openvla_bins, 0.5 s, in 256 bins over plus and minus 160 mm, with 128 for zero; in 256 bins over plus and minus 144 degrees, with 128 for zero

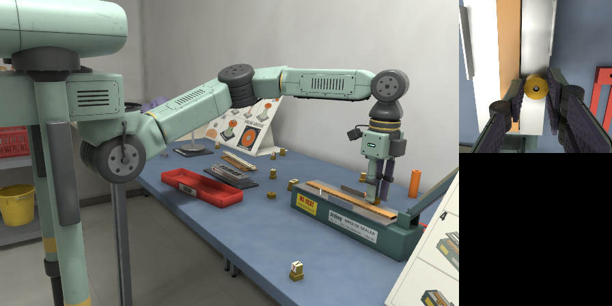R 338 93 810, -2 96 27, 80 -15 58, 24. Base. Camera 1246, 2 -96 -27

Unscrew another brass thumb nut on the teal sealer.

128 127 128 128 130 128 83 128 128 128
